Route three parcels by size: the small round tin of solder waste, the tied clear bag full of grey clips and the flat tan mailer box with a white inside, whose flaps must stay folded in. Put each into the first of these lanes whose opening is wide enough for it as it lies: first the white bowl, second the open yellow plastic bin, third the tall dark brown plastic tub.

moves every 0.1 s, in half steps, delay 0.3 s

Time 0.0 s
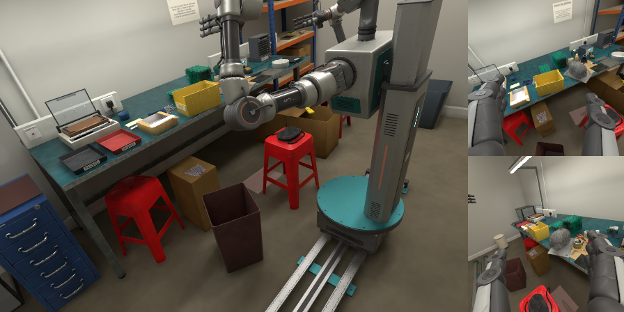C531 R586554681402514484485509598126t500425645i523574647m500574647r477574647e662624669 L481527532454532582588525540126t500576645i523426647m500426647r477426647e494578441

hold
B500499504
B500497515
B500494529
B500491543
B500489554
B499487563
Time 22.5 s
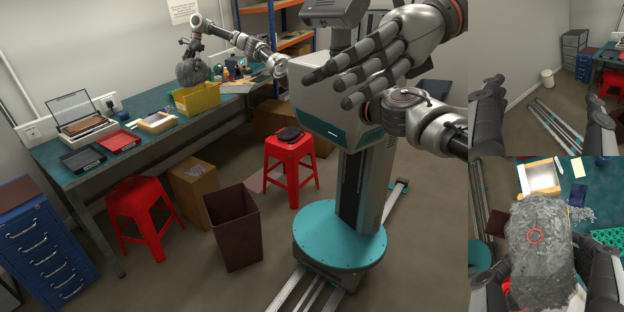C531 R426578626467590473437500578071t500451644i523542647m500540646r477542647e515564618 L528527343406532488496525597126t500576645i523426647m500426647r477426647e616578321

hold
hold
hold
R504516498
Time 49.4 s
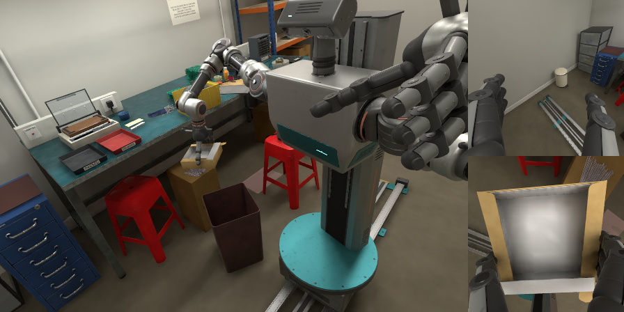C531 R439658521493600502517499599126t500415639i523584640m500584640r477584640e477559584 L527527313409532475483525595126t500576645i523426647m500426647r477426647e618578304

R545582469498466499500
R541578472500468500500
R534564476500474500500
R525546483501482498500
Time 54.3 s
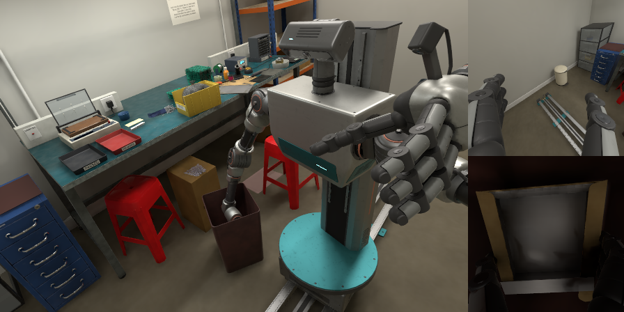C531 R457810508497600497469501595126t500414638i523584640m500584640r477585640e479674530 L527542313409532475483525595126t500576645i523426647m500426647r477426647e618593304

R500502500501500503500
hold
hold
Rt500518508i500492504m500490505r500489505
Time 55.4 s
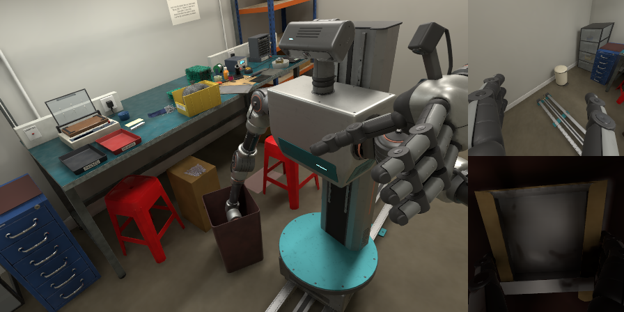C531 R457814508495600498469501595126t500412637i523586639m500586639r477586639e483678525 L527542313409532475483525595126t500576645i523426647m500426647r477426647e618593304

Rt500494495
hold
R498496499
R498480499
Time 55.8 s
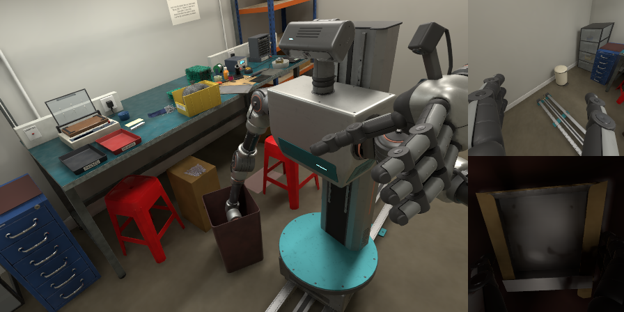C531 R457814508495600498469501595126t500410635i523589637m500589636r477590636e483678525 L527542313409532475483525595126t500576645i523426647m500426647r477426647e618593304

R498460499
R500440500
R503426502499500497500
R501410503
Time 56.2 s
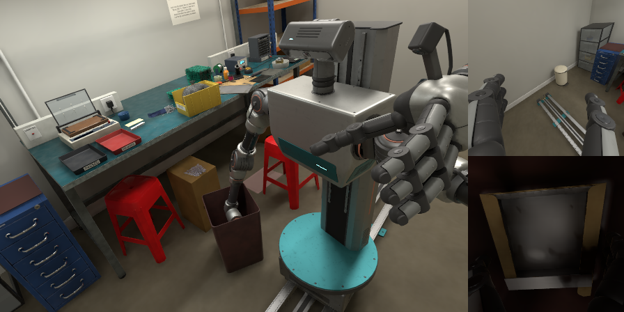C531 R457812508495600498469501595126t500405631i523593634m500593634r477594633e480676528 L527542313409532475483525595126t500576645i523426647m500426647r477426647e618593304

R500400500
R500398500501500498500
R500398500
R498398499
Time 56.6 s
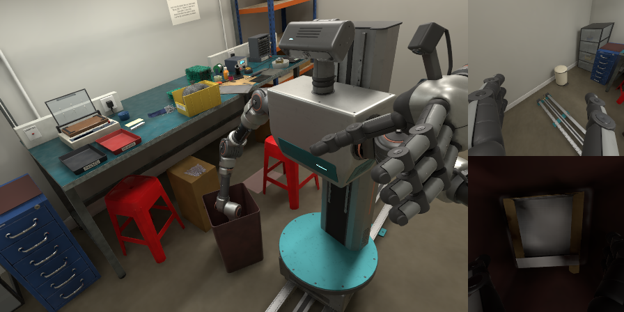C531 R457797508495600498469501595126t500405631i523593634m500593634r477594633e468663543 L527542313409532475483525595126t500576645i523426647m500426647r477426647e618593304

R498398499
R498398499
R500398500
R500398500
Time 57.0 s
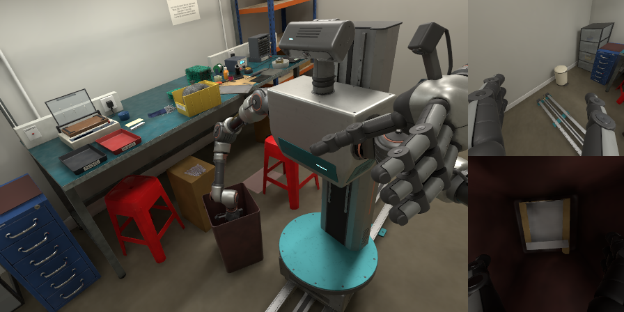C531 R457774508495600498469500595126t500405631i523594634m500593634r477594633e463648556 L527542313409532475483525595126t500576645i523426647m500426647r477426647e618593304

R498398499
R498400499
R497400501
R499398502
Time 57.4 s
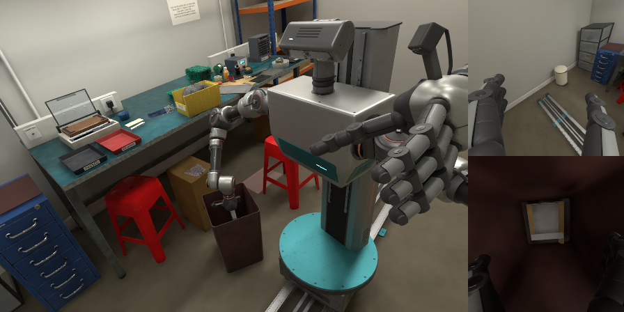C531 R457751508495600498469500595126t500405631i523594634m500593634r477594633e460632566 L527542313409532475482525595126t500576645i523426647m500426647r477426647e618593304

R498398499
R498402499
R498406499
R500424500
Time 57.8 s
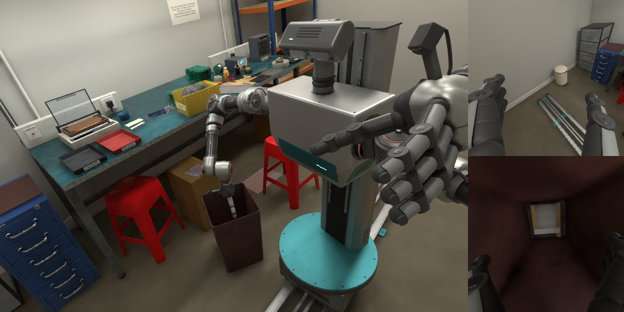C531 R457732508496600498469500595126t500405631i523594634m500593634r477594633e460617572 L527542313409532475482525595126t500576645i523426647m500426647r477426647e618593304

R500446500
R500470500 L500500500
hold
hold
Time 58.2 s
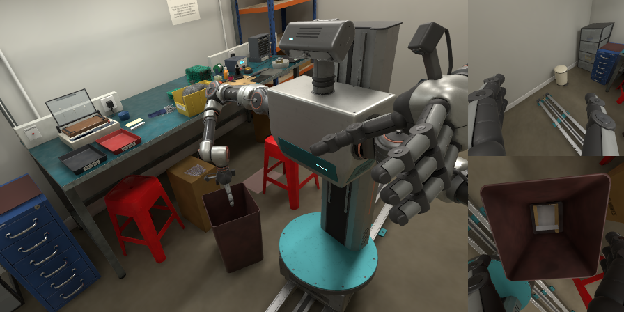C531 R457709508496600498469500595126t500405631i523594634m500593634r477594633e461603576 L527542313409532475482525595126t500576645i523426647m500426647r477426647e618593304

hold
hold
hold
hold
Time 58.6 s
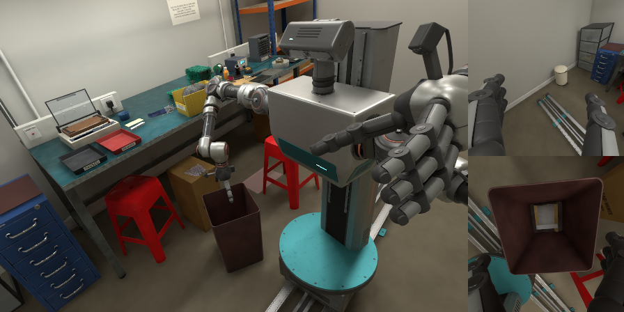C531 R457706508496600498469500595126t500405631i523594634m500593634r477594633e462600577 L527542313409532475483525595126t500576645i523426647m500426647r477426647e618593304

hold
hold
hold
hold
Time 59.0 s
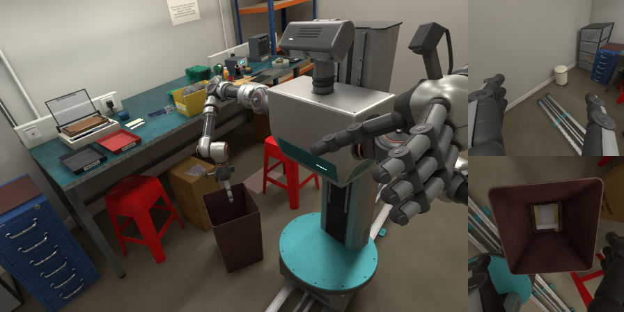C531 R457706508496600498469500595126t500405631i523594634m500593634r477594633e462600577 L527542313409532475483525595126t500576645i523426647m500426647r477426647e618593304

hold
hold
hold
hold
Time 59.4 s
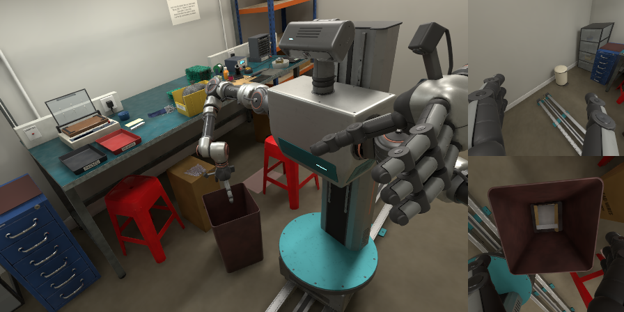C531 R457706508496600498469500595126t500405631i523594634m500593634r477594633e462600577 L527542313409532475483525595126t500576645i523426647m500426647r477426647e618593304

done
